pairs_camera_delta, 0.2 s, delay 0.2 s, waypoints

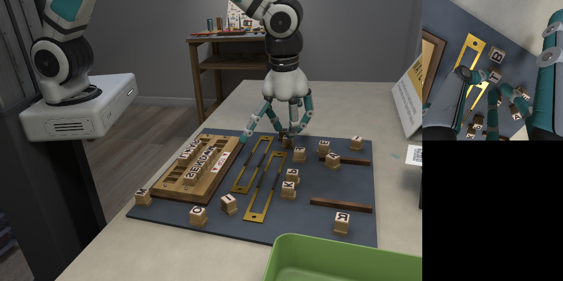R 178 -29 794, 14 85 50, 70 28 -66, 27, tips 0 -22 147, 109 -35 133, 13 17 146, -13 18 147, -112 -36 130. Base. Camera 408, -10 -89 -45

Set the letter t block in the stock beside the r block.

position x=+4 y=+19 z=+8 rotation rx=+0.0 ry=-0.1 rz=+0.0 grip=+1 thumb thumb_x=+0 thumb_y=+1 thumb_z=+0 index index_x=+4 index_y=-2 index_z=-4 middle middle_x=+0 middle_y=+0 middle_z=+1 ring ring_x=+0 ring_y=+0 ring_z=+0 little little_x=+0 little_y=+0 little_z=+0 | base forward=+0 left=+1 turn_left=+0.0
